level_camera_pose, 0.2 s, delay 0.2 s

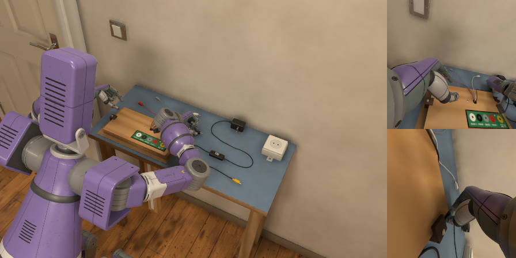R 52 1187 1135, 66 74 -12, 17 0 99, 0, tips 15 37 124, 16 59 125, 6 44 73, -10 40 64. L -286 1056 1167, 75 64 -17, -21 0 -98, 19, tips 15 -23 124, 15 -70 126, 6 -44 74, -10 -41 66. Base. Camera 1202, 2 72 70, 100 -3 0
R513797534566574488517500599000t500500500i500500500m500500500r500500500 L429764542575564483479500402019t500500500i500500500m500500500r500500500 B500500500

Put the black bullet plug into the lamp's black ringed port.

R511791533564576489517500599000t502515495i503486495m500500496r500500496 Lt500500501
